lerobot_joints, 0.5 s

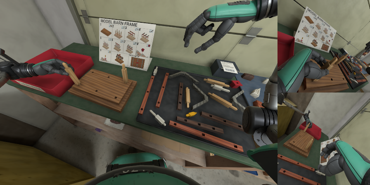R joints 46 41 8 116 92 -99 -16, 439 -220 297, 16 30 -94, 47 81 34, 26, tips 15 26 125, 23 68 125, 6 67 125, -10 40 66, -22 39 60. L joints 55 56 -41 56 145 -85 -14, 531 310 143, -39 -88 -26, -91 42 -4, 15, tips 15 -35 126, 21 -65 127, 3 -65 128, -10 -40 66, -21 -39 60. Torso joints 238. Base. Camera 138 -7 443, 62 -6 -78, -8 -100 1
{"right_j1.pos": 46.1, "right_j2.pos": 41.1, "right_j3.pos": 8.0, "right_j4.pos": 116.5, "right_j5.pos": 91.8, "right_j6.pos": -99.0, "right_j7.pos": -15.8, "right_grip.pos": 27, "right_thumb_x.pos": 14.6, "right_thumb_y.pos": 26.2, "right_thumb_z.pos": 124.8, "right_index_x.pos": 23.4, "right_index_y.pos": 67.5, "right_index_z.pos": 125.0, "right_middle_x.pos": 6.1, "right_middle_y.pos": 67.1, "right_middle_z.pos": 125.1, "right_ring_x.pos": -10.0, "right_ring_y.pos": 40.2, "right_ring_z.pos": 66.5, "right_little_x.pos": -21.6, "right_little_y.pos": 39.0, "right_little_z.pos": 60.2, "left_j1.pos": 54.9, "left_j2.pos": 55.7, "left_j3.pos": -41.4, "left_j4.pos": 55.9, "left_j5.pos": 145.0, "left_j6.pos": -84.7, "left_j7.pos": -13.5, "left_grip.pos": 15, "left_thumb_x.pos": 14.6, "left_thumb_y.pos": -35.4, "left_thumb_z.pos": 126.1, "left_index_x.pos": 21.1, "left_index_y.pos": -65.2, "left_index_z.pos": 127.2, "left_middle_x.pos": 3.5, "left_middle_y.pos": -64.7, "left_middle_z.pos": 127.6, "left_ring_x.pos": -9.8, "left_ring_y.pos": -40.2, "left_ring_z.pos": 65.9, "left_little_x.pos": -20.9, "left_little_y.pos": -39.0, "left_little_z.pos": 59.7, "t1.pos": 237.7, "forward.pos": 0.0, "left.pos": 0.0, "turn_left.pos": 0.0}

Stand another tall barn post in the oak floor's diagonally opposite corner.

{"right_j1.pos": 46.2, "right_j2.pos": 41.0, "right_j3.pos": 7.8, "right_j4.pos": 116.4, "right_j5.pos": 91.7, "right_j6.pos": -99.0, "right_j7.pos": -15.8, "right_grip.pos": 27, "right_thumb_x.pos": 14.6, "right_thumb_y.pos": 25.4, "right_thumb_z.pos": 124.8, "right_index_x.pos": 23.4, "right_index_y.pos": 67.8, "right_index_z.pos": 125.2, "right_middle_x.pos": 6.1, "right_middle_y.pos": 67.1, "right_middle_z.pos": 125.0, "right_ring_x.pos": -10.0, "right_ring_y.pos": 40.2, "right_ring_z.pos": 66.6, "right_little_x.pos": -21.3, "right_little_y.pos": 39.0, "right_little_z.pos": 60.2, "left_j1.pos": 54.6, "left_j2.pos": 55.2, "left_j3.pos": -41.4, "left_j4.pos": 55.1, "left_j5.pos": 144.8, "left_j6.pos": -84.9, "left_j7.pos": -14.2, "left_grip.pos": 0, "left_thumb_x.pos": 14.6, "left_thumb_y.pos": -56.6, "left_thumb_z.pos": 119.0, "left_index_x.pos": 20.6, "left_index_y.pos": -55.1, "left_index_z.pos": 124.6, "left_middle_x.pos": 4.7, "left_middle_y.pos": -55.1, "left_middle_z.pos": 123.8, "left_ring_x.pos": -9.9, "left_ring_y.pos": -40.2, "left_ring_z.pos": 65.9, "left_little_x.pos": -20.6, "left_little_y.pos": -39.1, "left_little_z.pos": 59.8, "t1.pos": 237.6, "forward.pos": 0.1, "left.pos": 0.1, "turn_left.pos": 0.0}
